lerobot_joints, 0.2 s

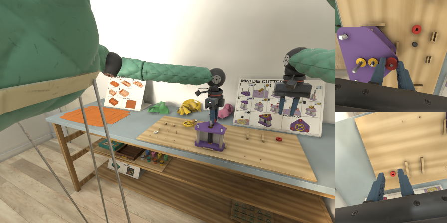R joints 16 56 -21 97 57 -93 20, 687 -567 192, 0 0 -100, 4 100 0, 29. L joints 58 0 -89 76 59 -83 -28, 682 -276 121, 0 -1 -100, 96 -26 0, 25. Torso joints 946. Base. Camera -77 -389 458, 84 41 -36, 42 -91 -5
{"right_j1.pos": 16.3, "right_j2.pos": 55.8, "right_j3.pos": -20.6, "right_j4.pos": 97.5, "right_j5.pos": 57.1, "right_j6.pos": -92.9, "right_j7.pos": 20.1, "right_grip.pos": 26, "left_j1.pos": 58.2, "left_j2.pos": 0.0, "left_j3.pos": -88.6, "left_j4.pos": 75.6, "left_j5.pos": 58.5, "left_j6.pos": -83.0, "left_j7.pos": -28.3, "left_grip.pos": 23, "t1.pos": 945.9, "forward.pos": 0.0, "left.pos": 0.0, "turn_left.pos": 0.0}

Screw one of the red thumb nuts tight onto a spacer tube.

{"right_j1.pos": 16.3, "right_j2.pos": 55.8, "right_j3.pos": -20.6, "right_j4.pos": 97.4, "right_j5.pos": 57.1, "right_j6.pos": -92.9, "right_j7.pos": 20.1, "right_grip.pos": 26, "left_j1.pos": 61.4, "left_j2.pos": 0.0, "left_j3.pos": -93.0, "left_j4.pos": 75.6, "left_j5.pos": 62.2, "left_j6.pos": -80.3, "left_j7.pos": -56.0, "left_grip.pos": 0, "t1.pos": 945.2, "forward.pos": 0.0, "left.pos": 0.1, "turn_left.pos": 0.0}
